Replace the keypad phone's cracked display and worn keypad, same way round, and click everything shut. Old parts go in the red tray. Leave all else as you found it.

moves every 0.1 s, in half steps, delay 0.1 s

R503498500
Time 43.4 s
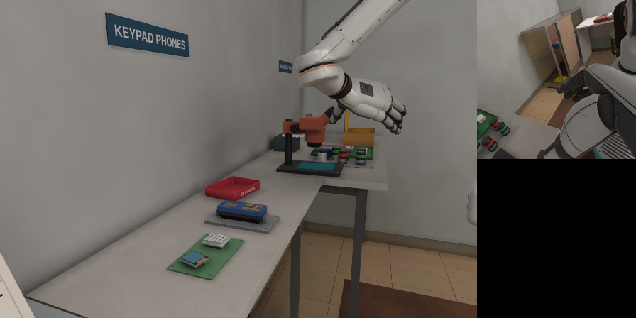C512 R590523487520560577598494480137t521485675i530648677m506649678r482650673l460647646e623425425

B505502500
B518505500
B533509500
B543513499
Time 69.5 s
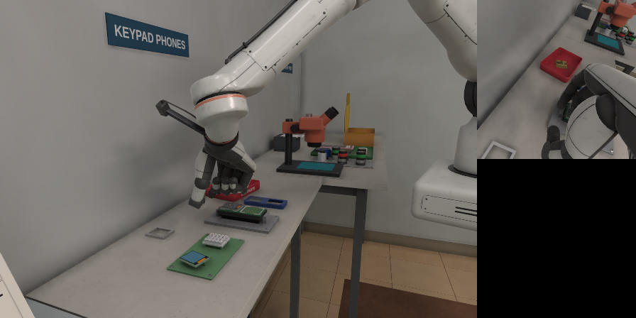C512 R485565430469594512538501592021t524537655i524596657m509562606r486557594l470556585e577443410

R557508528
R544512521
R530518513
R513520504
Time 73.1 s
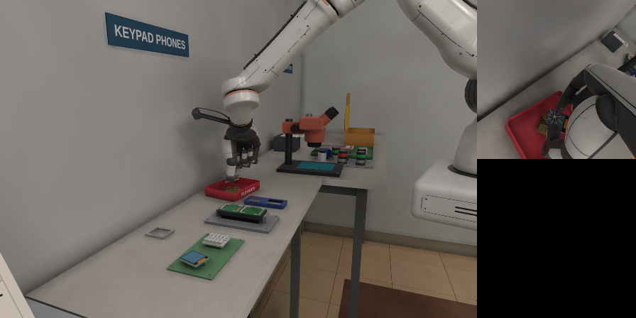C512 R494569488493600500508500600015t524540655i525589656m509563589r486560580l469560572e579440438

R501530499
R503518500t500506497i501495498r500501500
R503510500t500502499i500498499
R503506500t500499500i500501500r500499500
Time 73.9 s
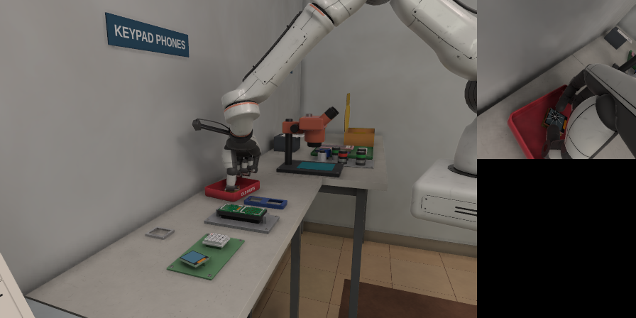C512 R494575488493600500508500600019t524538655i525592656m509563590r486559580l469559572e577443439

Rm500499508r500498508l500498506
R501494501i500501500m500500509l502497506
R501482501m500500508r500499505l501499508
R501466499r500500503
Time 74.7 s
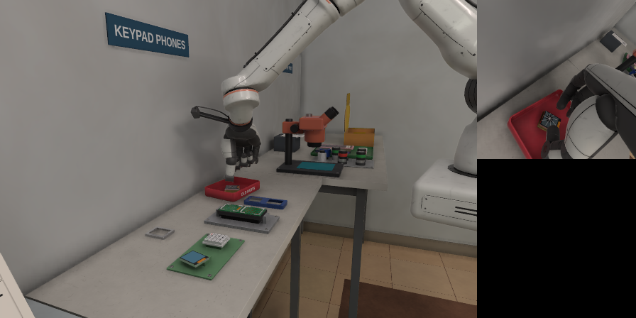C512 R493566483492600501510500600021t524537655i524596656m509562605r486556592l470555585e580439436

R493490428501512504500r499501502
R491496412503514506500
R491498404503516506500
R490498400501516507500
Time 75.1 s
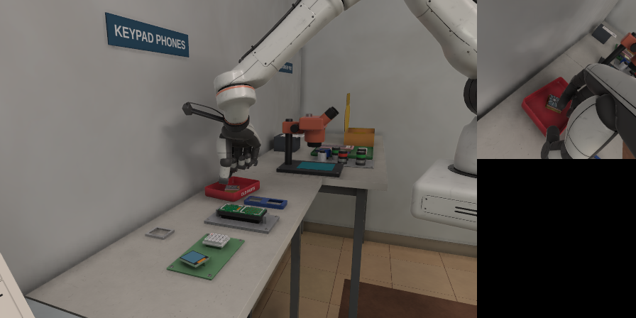C512 R491564466488599505520498598021t524537655i524596656m509562606r486557594l469555585e579439427

R490500397501516507500
R489500395501516507500
R489500398501516507500
R489498398501516507500
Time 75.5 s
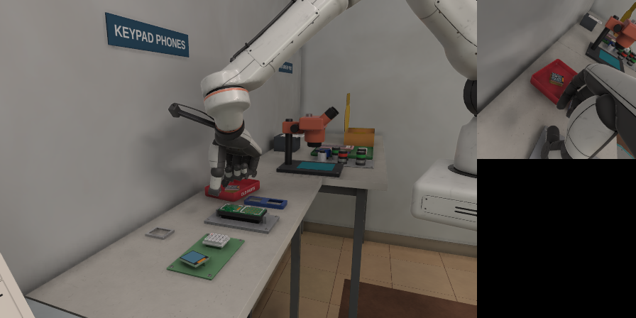C512 R488564443483598509533497594021t524537655i524596656m509562606r486557594l469555585e576443417

R489500398500516508500
R489500395500516508500
R490500397500516506500
R489500398500516506500
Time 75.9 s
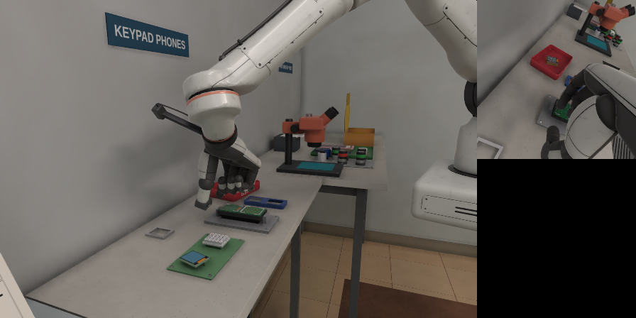C512 R485564420479597513545497589021t524537655i524596656m509562606r486557594l469555585e572450405

R487500397501516507500
R489500395500516508500
R490502402500514508500
R490504411501514507500
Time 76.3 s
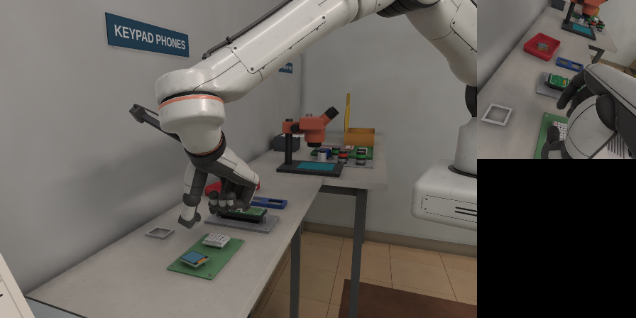C512 R482564398475595518556499583021t524537655i524596656m509562606r486557594l469555585e569461394

R491512426500512506500
R493518445499508504500
R496522467500504503500
R497524483500502503500
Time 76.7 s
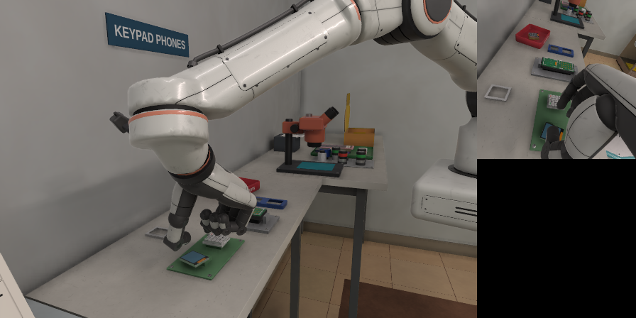C512 R481568385474594521562499579021t524537655i524596656m509562606r486557594l469555585e566473387

R499516493
hold
hold
hold
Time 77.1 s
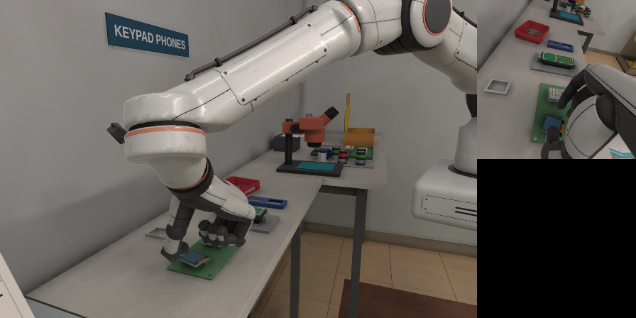C512 R480570384474594521562500578021t524537655i524596656m509562606r486557594l469555585e566475387

R499510499
R497520497
R499522499
R500514500t500503500i500497500
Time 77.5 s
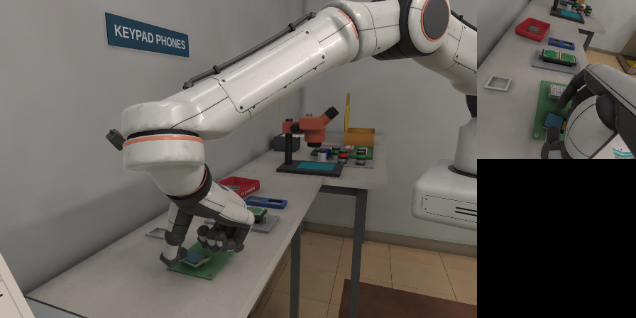C512 R480574384474594521562499578021t524537655i524596656m509562606r486557594l469555585e565478386

R501508501t500506500i500495500
hold
Ri500495500
R503498500i500495500
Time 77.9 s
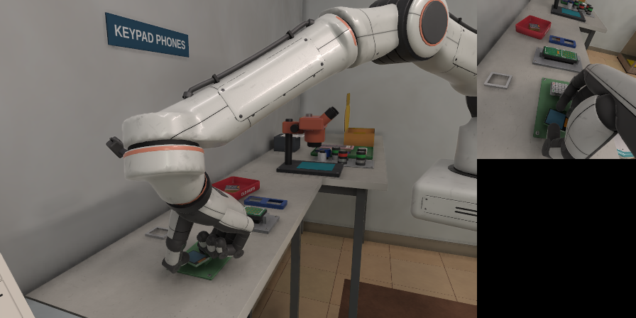C512 R480575384474594521562500579014t524542655i524591657m509562606r486557594l469555585e565479386

Rt500497500i500499500
Rt500500498i500498498m500500499r500500499l501500499
R501496501t501503498i501496498m500499495r500500496l501501496
R501484501t501507497i501492497
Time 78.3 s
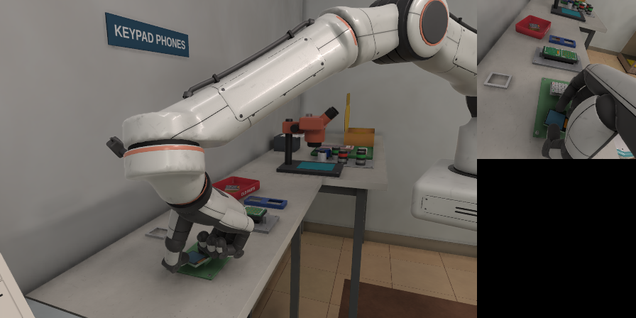C512 R480575383474594521562500579014t524540654i525590656m509562604r486557592l470556584e565479386

R503470503t501507498m500500495r500500496l501501496
R504460510m500500495r500500496l501501496
R507458518500498500500r500501496
R510464530500496500500m500500496r500501496l500501497
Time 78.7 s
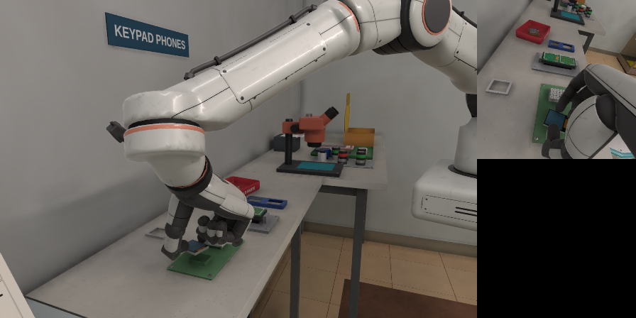C512 R480568385473594521561500579014t524540655i525589656m509561597r486557587l470557578e566472388

R516474541500494500500m500500496r500501496l500501497
R520486559500490500500
R525494576500490500500m500500496r500501496l500501497
R530496586500488500500
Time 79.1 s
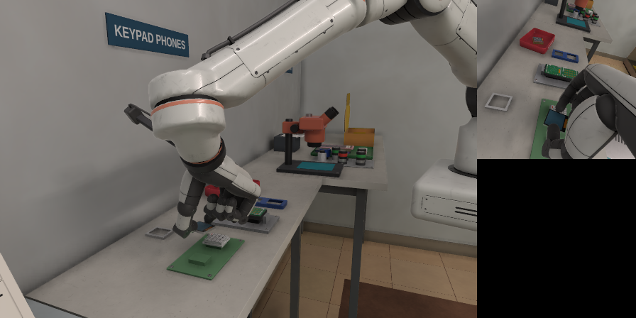C512 R484565398472594519556501583014t524540655i525589656m509561593r486558583l469558575e571458394

R531496590501486499500m500501497r500501497l500501497
R531496593501486499500m500502498r499502498
R530498592501488499500
R530498586501490499500
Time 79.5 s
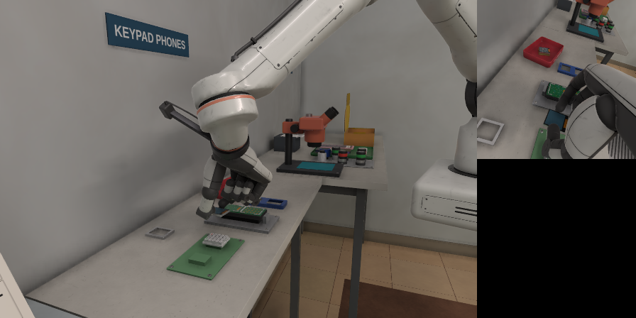C512 R490565418470594515546501589015t524540655i525589656m509563589r486560580l469559572e577445404

R527500581503490500500
R523504568503490500500
R518510552501492499500
R513516535
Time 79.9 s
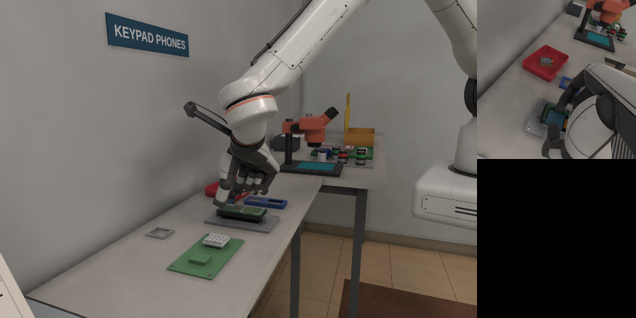C512 R495566433469594513539500592015t524540655i525589656m509563589r485560580l469559572e581439411

R507518518501500501500
R504512507501500501500
hold
hold
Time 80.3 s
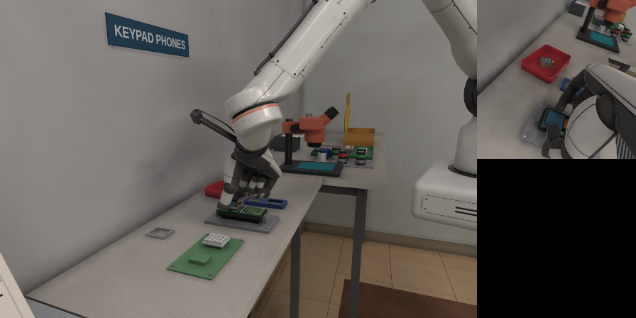C512 R495569435469594513539500592015t524540655i525589656m509563589r485560580l469559572e580440412

hold
R501500501
R500502503500498500500
R500504503
R501504501t500506498i501495498r500501500
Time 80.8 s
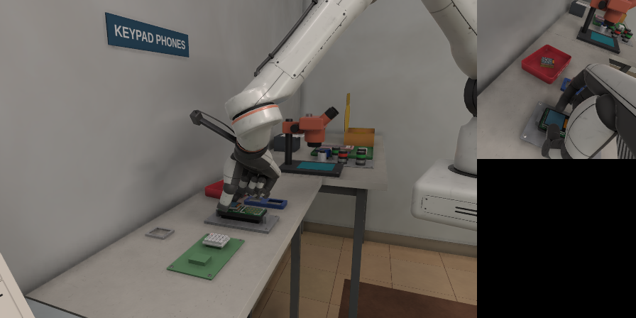C512 R495570435469594513538500593015t524540655i525589656m509563589r485560580l469559572e580440412

R503504500t500502499i500498499
Rt500499500i500501500r500499500
Rt500498500r500499500
Rt500497500i500503500
Rt499495500i499507500m500499505r500499503l500499502
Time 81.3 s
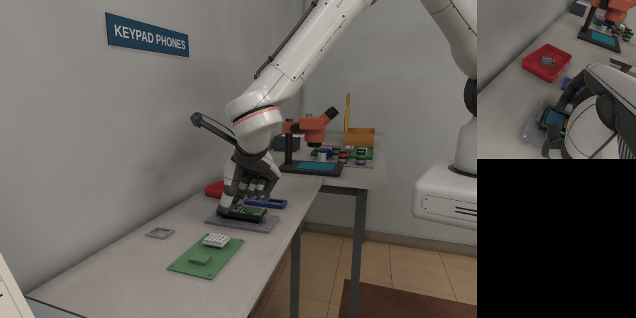C512 R495571435469594513538500593017t524539655i525590656m509563589r486559580l469559572e579440412

Rt499498500m500499508r500498509l501497508
Rt500499500m500499508l500499506
Rt500501500m500500509r500499505l501499503
R501496501m500500508r500500503l501498504
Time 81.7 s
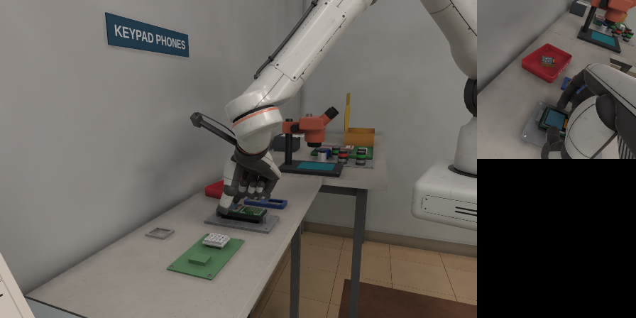C512 R495571435469594513538500593022t524536654i524597656m509562598r486557588l469557579e579440412

R501486501r500500503l501498504
R499476499t500498500i500502500r500500503l501499505
R487472493t500497500i500503500m500500501r500500503
R472474486r500500503
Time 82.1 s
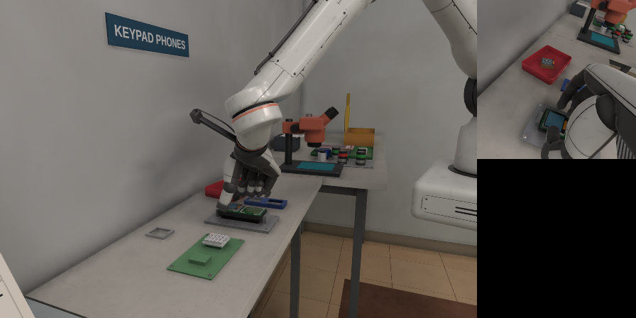C512 R495567435469594513538500593023t524536654i524598657m509562605r486557592l470555583e581439412

R449484475r500500502
R434492468501500501500
R422498462
R418498460500498503500
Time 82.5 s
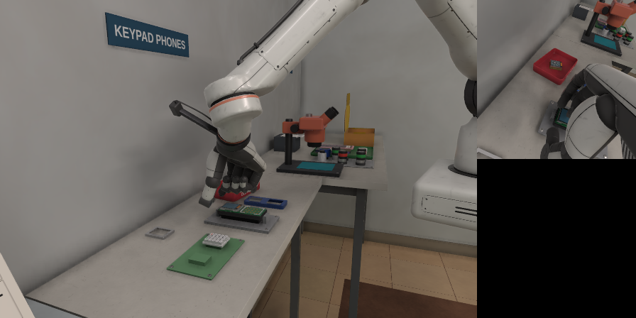C512 R482564429469594513538499592026t524534654i524600657m509562605r486557594l470555584e574448408

R424498463
R431500468
R441504472
R448510476
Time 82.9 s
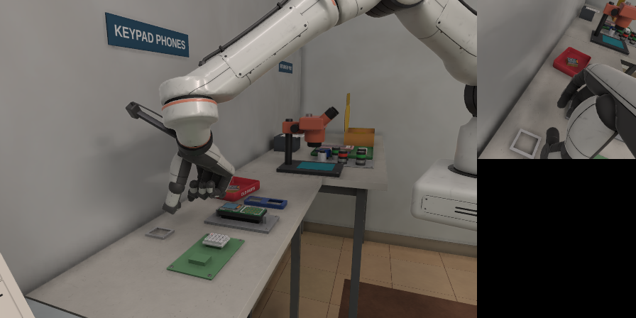C512 R465565421469594513538499593026t524534654i524600657m509562605r486557594l470555584e565461405

R458518480500498506500
R467528484
R482530490
R493526496
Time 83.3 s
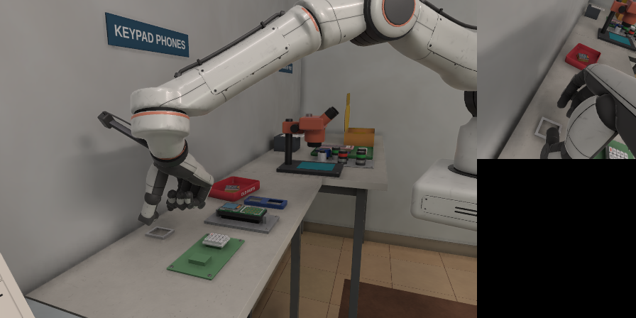C512 R456570416467594513538500593026t524534655i524600657m509562605r486557594l470555584e560473402

R499512499
R503502500
R503498500
hold
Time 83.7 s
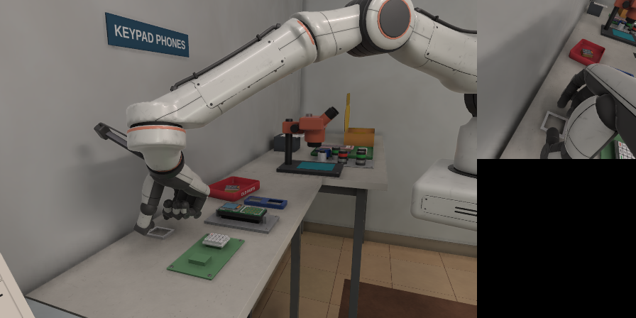C512 R456573416467593513537500593026t524534655i524600657m509562605r486557594l470555584e560474402

R503500500500500500500
R503508500500502500500
R503516500500506500500
R503518500
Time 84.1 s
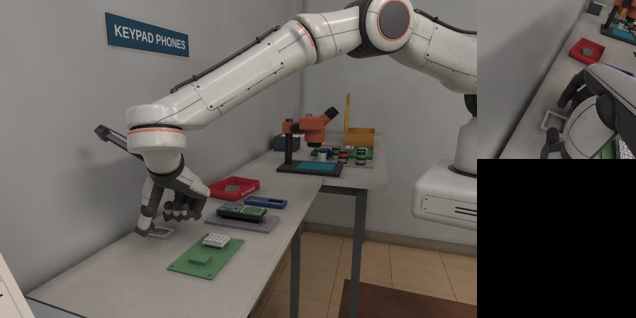C512 R456575416467593514539500592026t524534655i524600657m509562605r486557594l470555584e559476402

R503514500t500505500i500497500
R503508500t500507500i500495500
R503504500i500495500
Ri501495500
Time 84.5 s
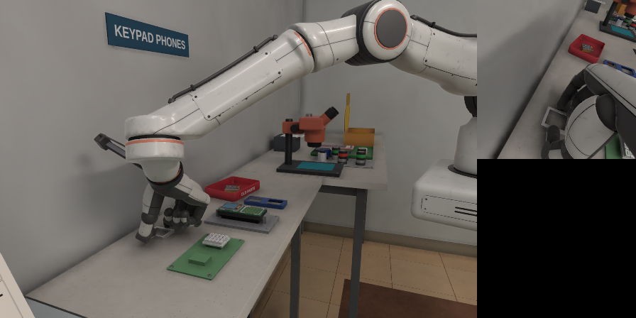C512 R456578416467593514540500592019t524539655i524596657m509562605r486557594l470555584e559478402

Rt500497500i500499500
Rt500503498i501494497m500500498r500500498l500500499
Rt501510496i502489495m500499495r500500496l501500496
R501496501t502516494i503484493r500500496
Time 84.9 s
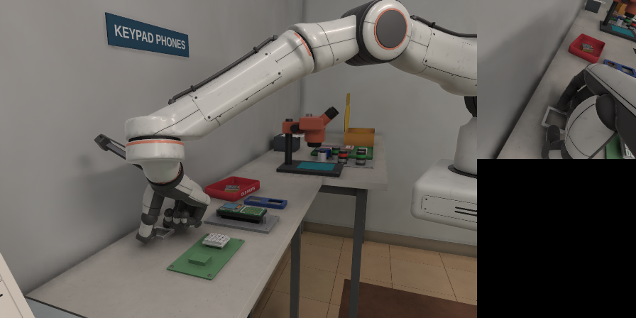C512 R456578416467593514540500592019t524538654i524594656m509562603r486557592l470555583e559478402

R501482501m500500495r500500496l501501496
R504466501m500500495r500500496l501501496
R508450503r500500496
R516446507m500500496r500501496l500501497
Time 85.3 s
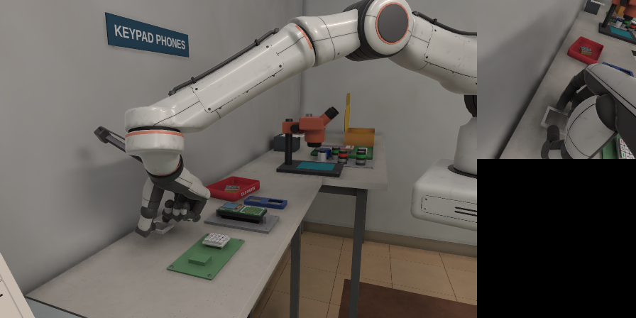C512 R456572416467593514540500592019t524538655i525594656m509561596r486557587l471556578e560474402

R525454511m500500496r500501496l500501497
R537468517
R552480524m500501496r499501496l500501497
R566490530
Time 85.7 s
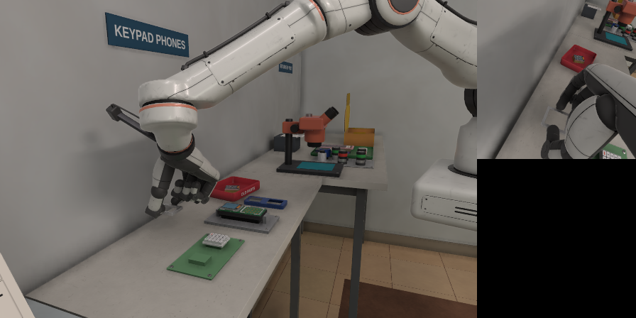C512 R464565420467593514539500592019t524538655i525594656m509562592r486558582l470558574e565461405

R579496537
R586498541i502485494m500502498r500502499l500501499
R586498541500500497500
R583498538
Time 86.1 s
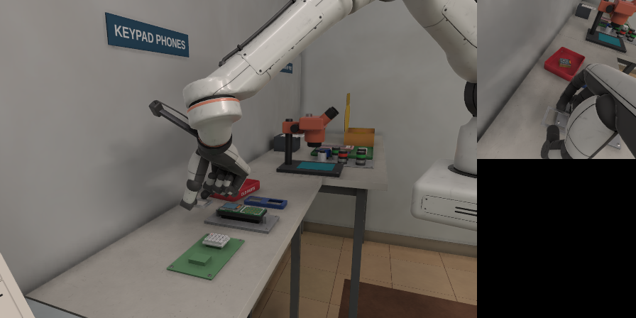C512 R481565429466593513539501592020t524538655i524594656m509564589r486559580l469559573e575446409

R572502532501500499500r499502499
R558508527
R537514517
R521518510
